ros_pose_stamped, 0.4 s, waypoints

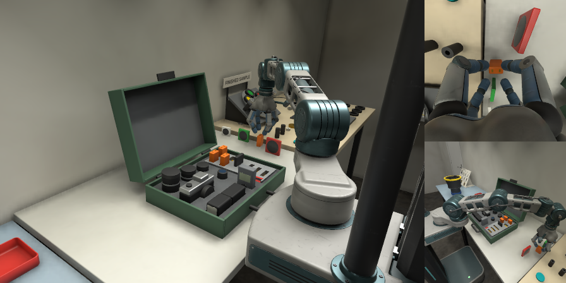R 494 -556 79, 0 0 -100, 63 78 0, 42, tips 0 -30 157, 30 0 157, 0 30 157, -30 0 157. Base. Camera -92 680 563, 53 -76 -38, -81 -58 4
pose: {position: {x: 0.4941, y: -0.5556, z: 0.0787}, orientation: {x: -0.334, y: -0.942, z: 0.000, w: 0.000}}
gripper: {position: 0.0415}
thumb: {thumb_x: 0.0000, thumb_y: -0.0303, thumb_z: 0.1571}
index: {index_x: 0.0301, index_y: 0.0000, index_z: 0.1572}
middle: {middle_x: 0.0000, middle_y: 0.0302, middle_z: 0.1571}
ring: {ring_x: -0.0301, ring_y: 0.0000, ring_z: 0.1571}
base: {forward: 0.0000, left: 0.0000, turn_left: 0.000}

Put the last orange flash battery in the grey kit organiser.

pose: {position: {x: 0.4969, y: -0.5530, z: 0.0529}, orientation: {x: -0.331, y: -0.944, z: 0.000, w: -0.001}}
gripper: {position: 0.0414}
index: {index_x: 0.0302, index_y: 0.0000, index_z: 0.1572}
middle: {middle_x: 0.0000, middle_y: 0.0298, middle_z: 0.1570}
ring: {ring_x: -0.0299, ring_y: 0.0000, ring_z: 0.1570}
base: {forward: 0.0002, left: 0.0000, turn_left: 0.000}
